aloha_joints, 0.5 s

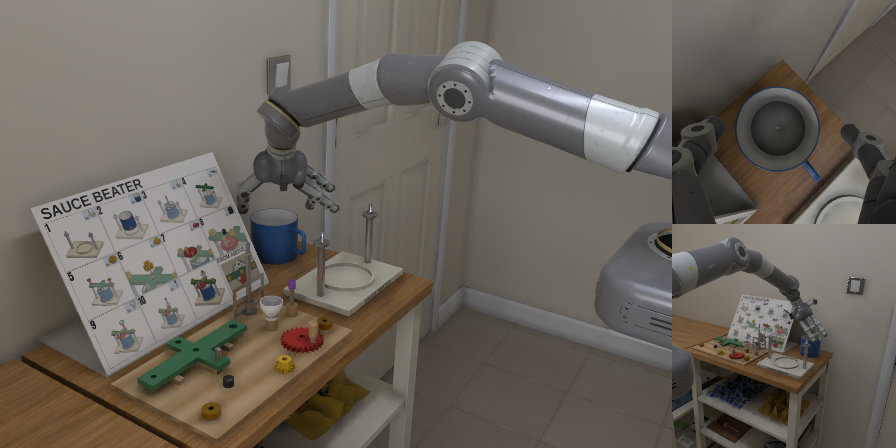R joints -14 69 -22 46 -19 56 128, 907 -19 130, 37 -34 -86, -67 -75 1, 129, tips 0 -78 176, 30 125 157, 0 75 178, -30 125 157. Torso joints 848. Camera -41 1059 669, 54 -75 -38, -80 -60 3
[-0.249, 1.201, -0.386, 0.798, -0.327, 0.972, 2.241, 0.85, 0.000, -0.078, 0.176, 0.030, 0.125, 0.157, 0.000, 0.075, 0.178, -0.030, 0.125, 0.157, 0.848]

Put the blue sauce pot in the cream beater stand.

[-0.232, 1.269, -0.384, 0.747, -0.316, 0.952, 2.255, 0.84, 0.000, -0.075, 0.176, 0.030, 0.125, 0.156, 0.000, 0.073, 0.178, -0.030, 0.125, 0.156, 0.848]
